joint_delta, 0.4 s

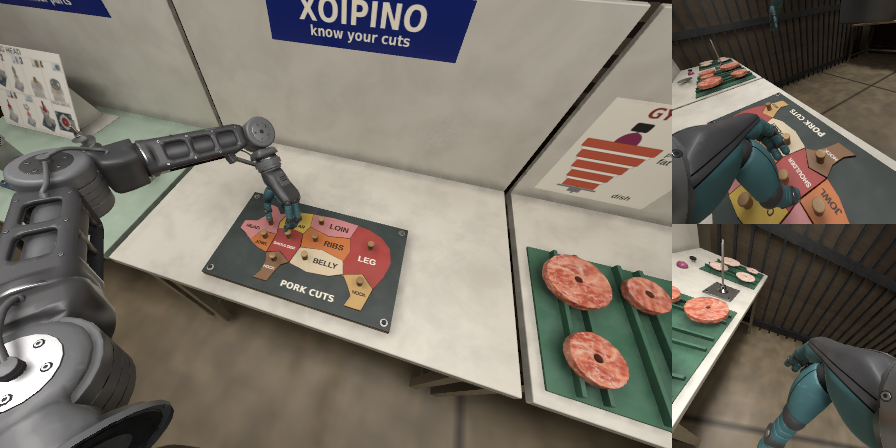R joints 14 125 -6 143 88 -80 131, 361 -389 247, 15 13 -98, 21 -97 -9, 96, tips 15 -12 123, 21 106 124, 4 106 125, -13 107 122. L joints 76 81 -88 88 129 -87 -70, 397 437 95, -38 -5 -92, -19 98 2, 47, tips 15 -16 124, 24 -77 125, 7 -77 125, -10 -40 63. Torso joints 292. Base. Head 43 55. Camera 213 50 646, 42 40 -82, 69 -73 0

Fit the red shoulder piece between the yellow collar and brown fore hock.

L527648551533537470582499t500500500i500500500m500499500r500500502 B500500500
